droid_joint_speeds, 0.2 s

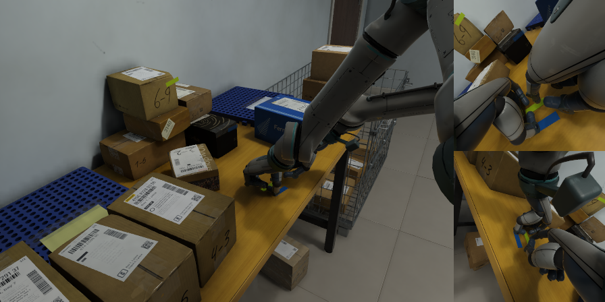R joints 82 -19 63 38 -31 -42 -39, 527 281 12, 1 9 -100, 9 99 9, 0, tips 33 78 94, 29 110 116, 5 29 74, -8 26 69, -19 29 64. L joints 120 -16 -26 114 -16 21 55, 502 369 -4, 1 0 -100, -75 -67 -1, 2, tips 17 -33 104, 18 -63 104, 6 -37 87, -8 -31 78, -19 -32 70. Torso joints 747. Camera -142 445 496, 87 2 -50, -1 -100 -6

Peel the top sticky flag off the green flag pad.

[-0.05, -0.04, 0.01, -0.10, 0.01, -0.03, -0.04, 1.00, 0.000, 0.000, 0.000, 0.000, 0.000, 0.000, 0.000, 0.000, 0.000, 0.000, 0.000, 0.000, 0.000, 0.000, 0.000, 0.03, 0.01, 0.00, 0.02, -0.01, 0.00, -0.01, 1.00, 0.000, 0.000, 0.000, 0.000, 0.009, 0.001, 0.000, 0.000, 0.000, 0.000, 0.000, 0.000, 0.000, 0.000, 0.000, 0.000]
